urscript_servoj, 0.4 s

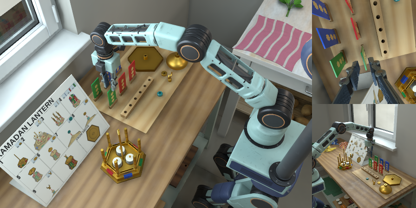R joints -8 53 -3 57 3 70 -85, 675 83 157, 0 1 -100, -100 -1 0, 26. Torso joints 343. Base. Camera 70 757 1242, 29 -51 -81, -87 -50 1
servoj([-0.1473, 0.9290, -0.0474, 0.9962, 0.0488, 1.2140, -1.4815])
rq_move(208)
set_torso([0.343])
set_base([0.000, 0.000, 0.0000])

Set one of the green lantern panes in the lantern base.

servoj([-0.1617, 0.9661, -0.0798, 1.0236, 0.0801, 1.1515, -1.4990])
set_base([0.000, 0.000, 0.0001])
